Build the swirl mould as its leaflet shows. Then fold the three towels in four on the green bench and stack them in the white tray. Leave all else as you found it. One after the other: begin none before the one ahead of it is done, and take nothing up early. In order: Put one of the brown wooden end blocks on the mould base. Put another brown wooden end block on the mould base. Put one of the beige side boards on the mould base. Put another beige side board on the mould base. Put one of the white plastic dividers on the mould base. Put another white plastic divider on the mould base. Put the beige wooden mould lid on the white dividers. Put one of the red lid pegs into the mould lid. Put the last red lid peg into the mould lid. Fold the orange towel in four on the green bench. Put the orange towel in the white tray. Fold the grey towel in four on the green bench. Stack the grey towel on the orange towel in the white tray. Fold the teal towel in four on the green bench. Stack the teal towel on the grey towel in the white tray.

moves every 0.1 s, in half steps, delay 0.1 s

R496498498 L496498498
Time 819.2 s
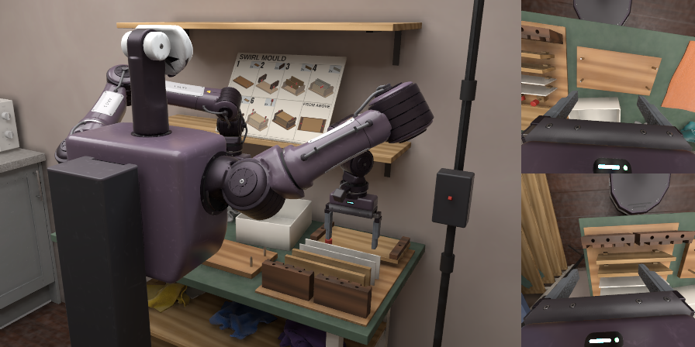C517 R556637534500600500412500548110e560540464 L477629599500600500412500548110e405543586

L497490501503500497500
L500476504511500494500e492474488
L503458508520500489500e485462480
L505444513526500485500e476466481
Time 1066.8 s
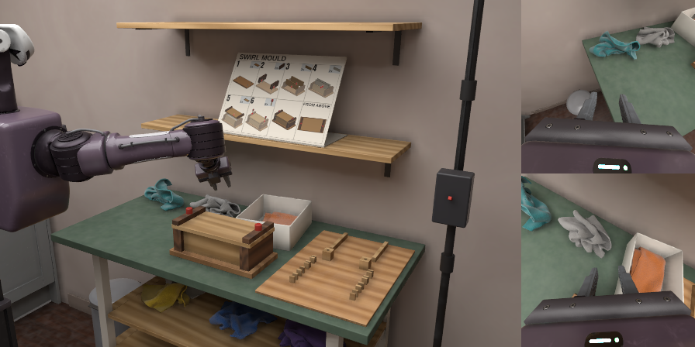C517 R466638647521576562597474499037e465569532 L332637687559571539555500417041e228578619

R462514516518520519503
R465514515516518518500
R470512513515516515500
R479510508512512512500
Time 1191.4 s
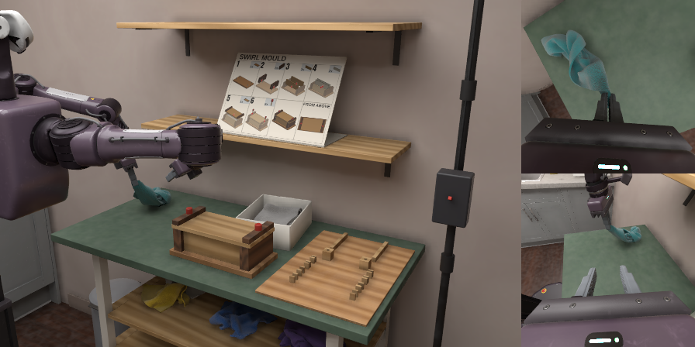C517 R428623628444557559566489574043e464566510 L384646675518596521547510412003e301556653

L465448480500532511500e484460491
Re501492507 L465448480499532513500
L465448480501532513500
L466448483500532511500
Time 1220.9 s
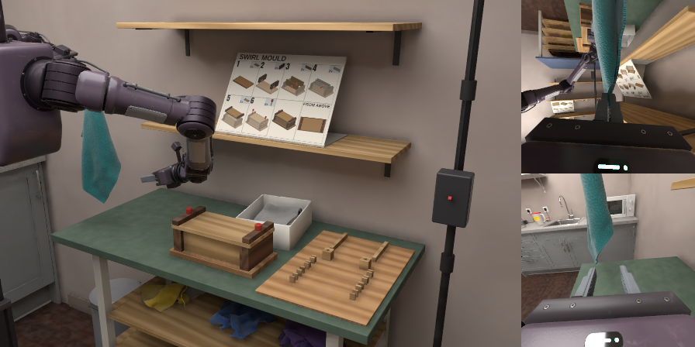C517 R402629645416526548550500586043e459558547 L356544663589540476531488594002e234528627

hold
hold
hold
hold
R500498496502502501500 L499500497506504501500
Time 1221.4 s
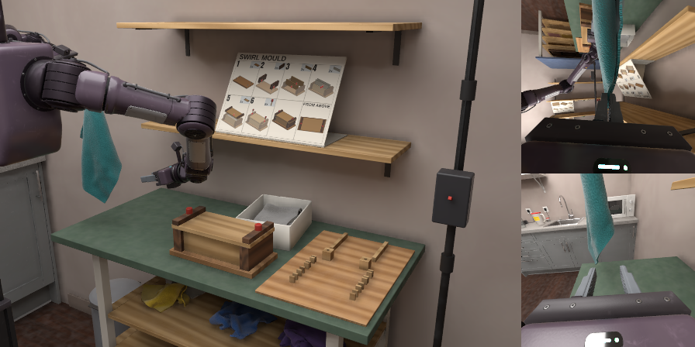C517 R402629645416526548550500586043e459558547 L356544663589540476531488594002e234528627

R499496493 L499502497514508504500
R497494492 L500502496521510507500
R497492492502502501500 L502502496525512507500
R496492489 L502502496527514508500
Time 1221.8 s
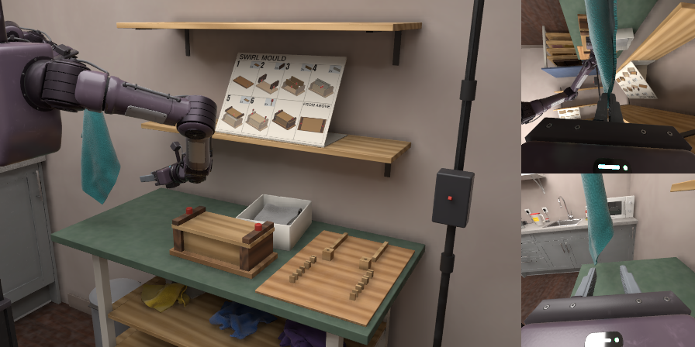C517 R402628644417525549551500586043e459558546 L356545663586545475536480591002e235526628

R496492489499502502500 L500502496529516508500
R497492492501502503500 L500502496529516508500
R495492491502502501500 L499502497529516508500e516466507
R495492491502502501500 L499504497527516508500
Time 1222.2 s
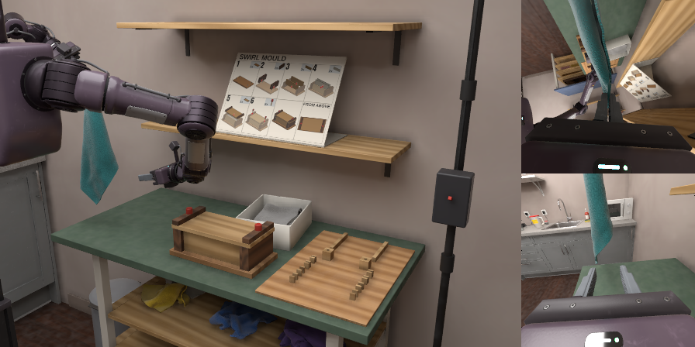C517 R401627643417524551552500585043e460558544 L356545663580555476548464580002e238521630

R495492491502502501500 L499502497527514508500
R493492490500502500500 L500502496529514508500
R496492489500502500500 L500504496529516508500
R496492489501502503500 L499504497527516508500
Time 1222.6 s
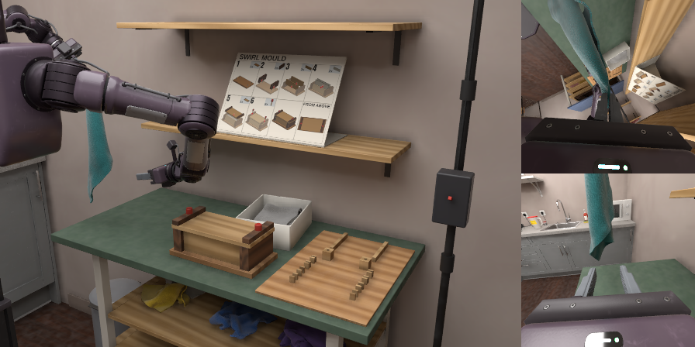C517 R400625641418524553554500584043e461557542 L356547663573566481561451562002e241515630

R495494491501502503500 L501504498527516508500e516484509
R495492491502502501500 L502502496527518508500
R495492491502502501500 L499504497525518509500
R495492491 L499504497522520510500
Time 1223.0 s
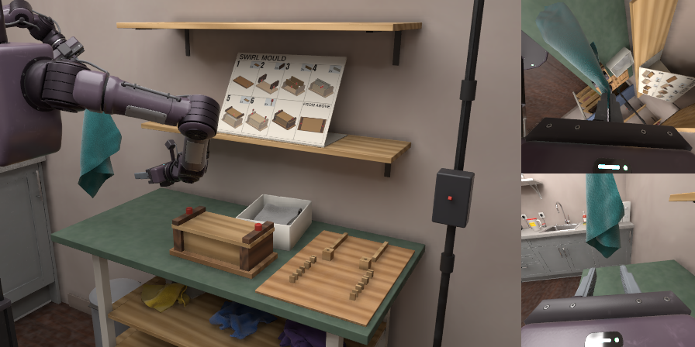C517 R399624640419522554555500583043e461557539 L356548663568572485570444545002e243511632

R495492491502502501500 L499502497519522511500
R495492491502504501500 L499502497519524511500
R493492490 L500504496521524511500
R493490490 L498504495521522511500
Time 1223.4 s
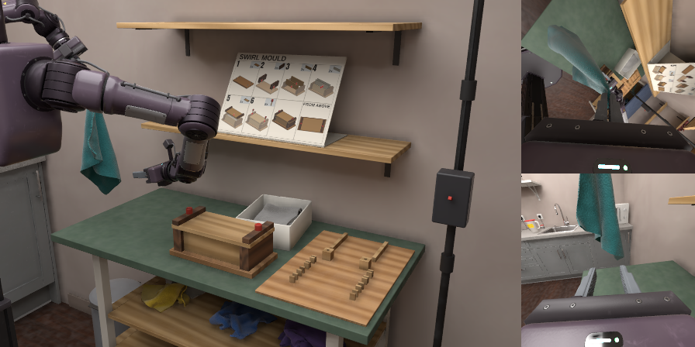C517 R398622638420521556557499582043e462557537 L356549663558580487581445520002e248505632

R495492491501502503500 L499502497520522509500e526484509
R495492491 L499502497520524509500
R492492492500502500500 L499504497521524511500
R492492492500502500500 L499504497521522511500
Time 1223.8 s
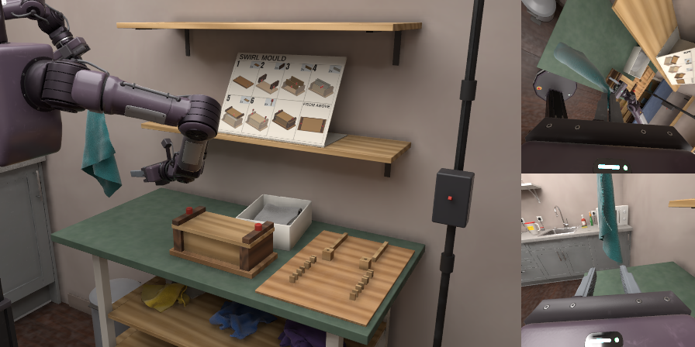C517 R397621637420520557558500582043e462556535 L356550663551586490586449500002e253501633

R493492490502502501500 L499504497519522511500
R495492491502502501500 L498502495519524511500
R495492491 L497502497521524511500
R493492490501502503500 L499504497519524511500e527488508
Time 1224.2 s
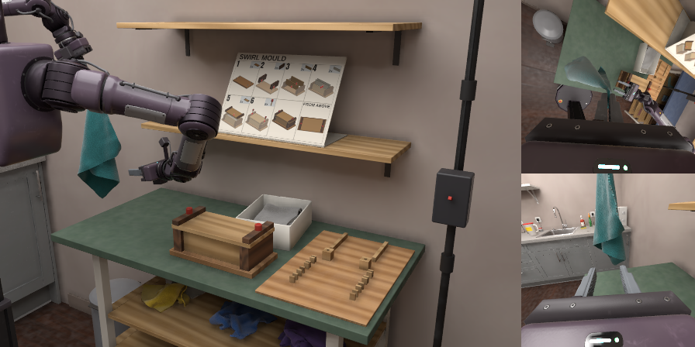C517 R396619635421519558559500581043e462556533 L356551663541591496588460474002e257495633

R493492490 L499504497515526511500
R493494490500502500500 L498504499511526514500
R494492493502504501500 L498504499511526514500
R495492491 L500504496511528514500
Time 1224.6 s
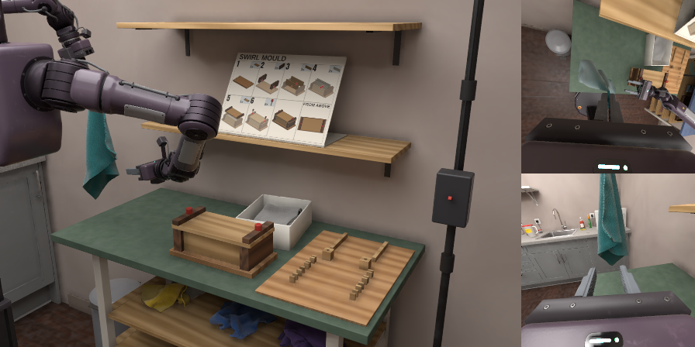C517 R395618634422518559560500580043e463555532 L356552663533595499585470456002e263492633

R493492490502502501500 L498502495511528514500
R493492490 L497502497511528514500
R493492490499502502500 L496504498510528513500
R493492490499504502500 L496504498510528513500
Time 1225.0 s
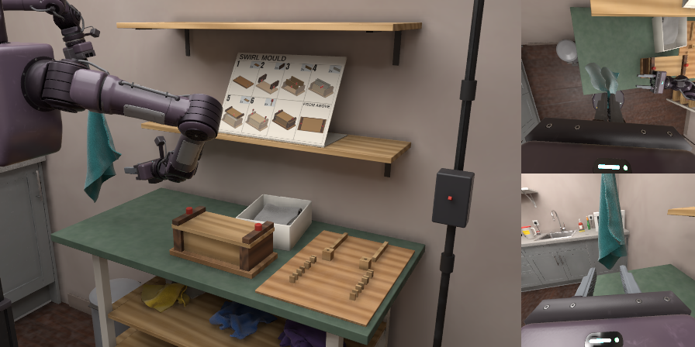C517 R394617632423517561562499578043e463555530 L356553663521598502574485434002e270487632

R494492493502504501500 L499504497511526514500
R492492492 L499504497512526512500
R493492490502502501500 L497504497510528511500
R495492491 L496502498510526513500
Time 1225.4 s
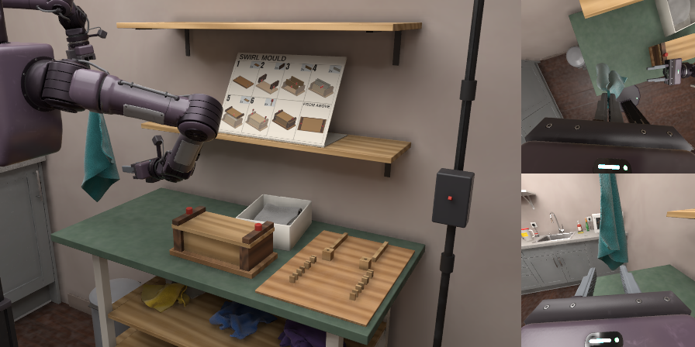C517 R393615631424516563564500577043e463555527 L356554663512599506559498419002e276483630

R494494493500502500500 L496502498509522510500
R495496496500502500500 L499502497506516507500
R495496496 L498500499505510504500
hold
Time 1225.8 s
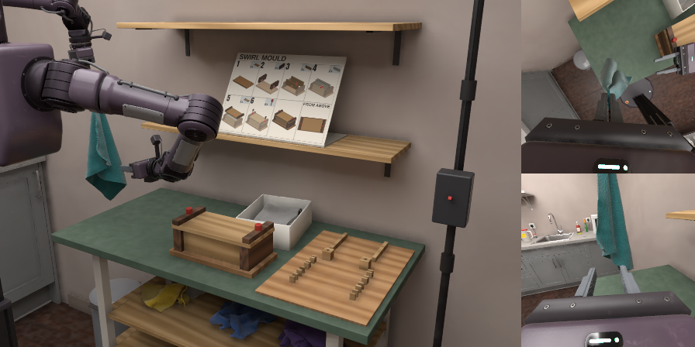C517 R392614630425516564565500576043e463555526 L356555663506599510546506411002e280480628

L496500498502502501500
hold
L497498497
hold
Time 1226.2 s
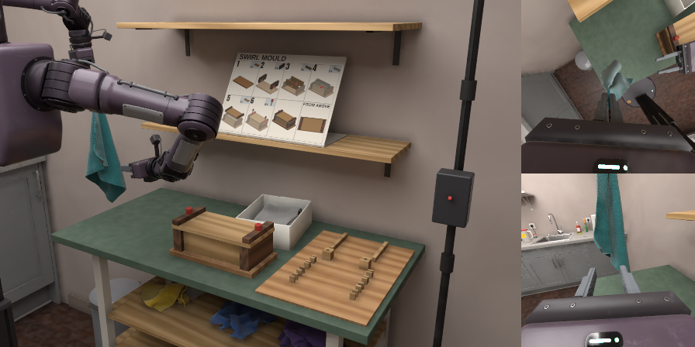C517 R392614629425516564565500576043e463554526 L356555663506599511545507411002e281480628

hold
R496498498 L496498498
R496498500 L494498499
hold
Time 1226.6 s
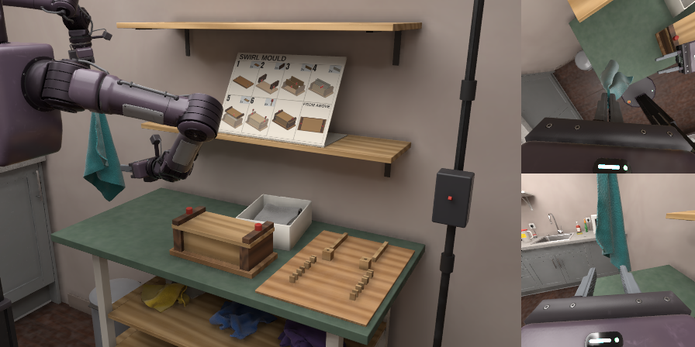C517 R392614629425516564565500576043e463554526 L356555663506599511545507411002e281480628

hold
hold
hold
hold
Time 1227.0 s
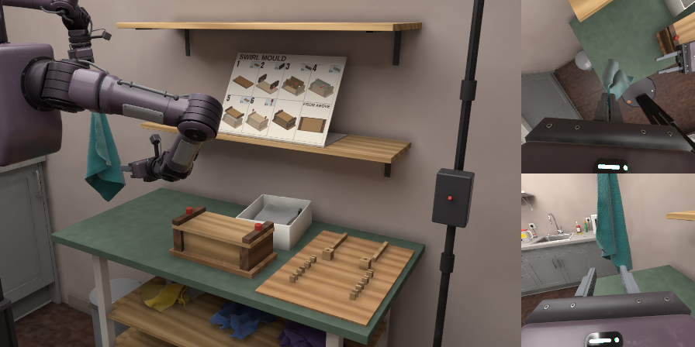C517 R392614630425516564565500576043e463554526 L356555663506599511545507411002e280480628

hold
hold
hold
hold
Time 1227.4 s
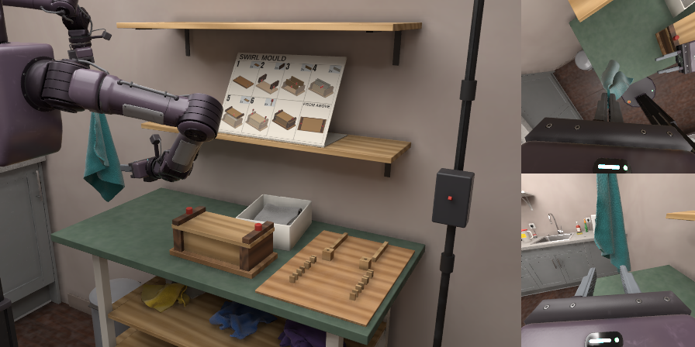C517 R392614630425516564565500576043e463554526 L356555663506599511545507411002e280480628

hold
hold
hold
hold
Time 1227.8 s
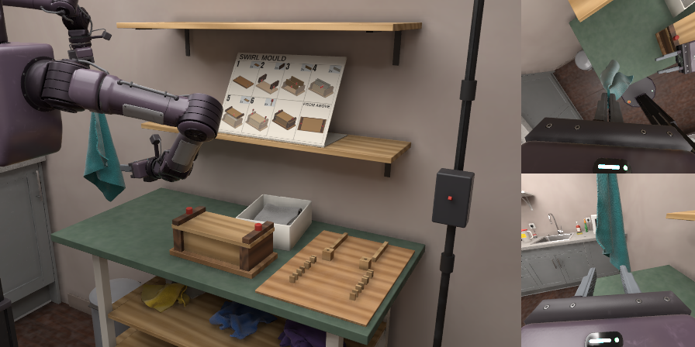C517 R392614630425516564565500576043e463554526 L356555663506599511545507411002e280480628

hold
hold
hold
hold
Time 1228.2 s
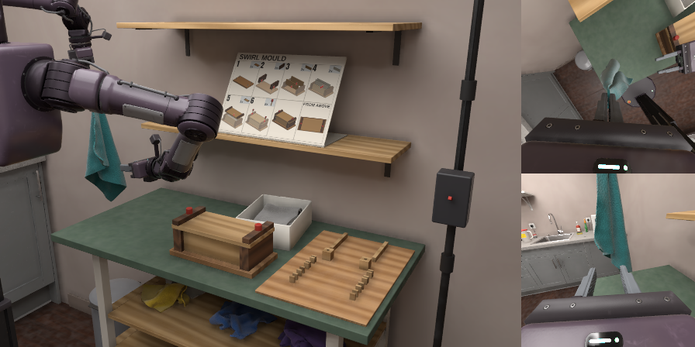C517 R392614630425516564565500576043e463554526 L356555663506599511545507411002e280480628

hold
hold
hold
hold
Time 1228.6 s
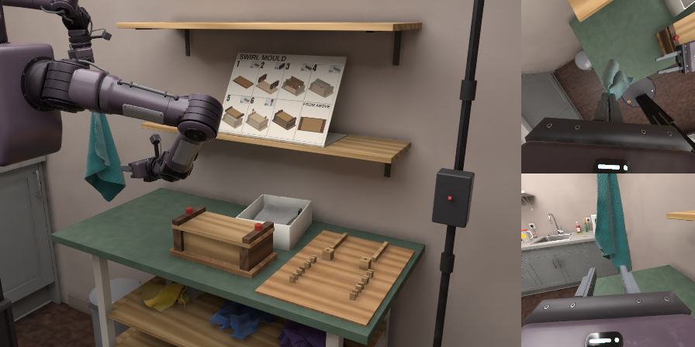C517 R392614630425516564565500576043e463554526 L356555663506599511545507411002e280480628

hold
hold
hold
hold
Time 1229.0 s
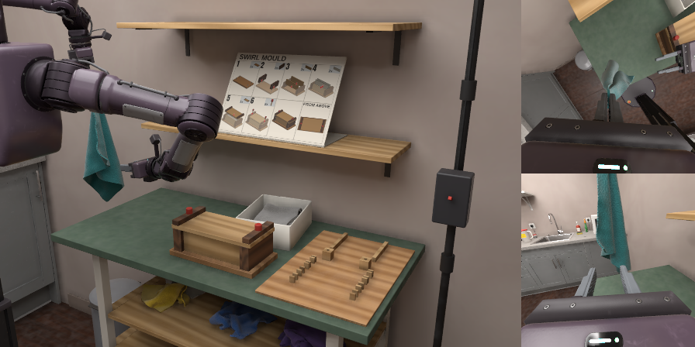C517 R392614630425516564565500576043e463554526 L356555663506599511545507411002e280480628

hold
hold
hold
hold
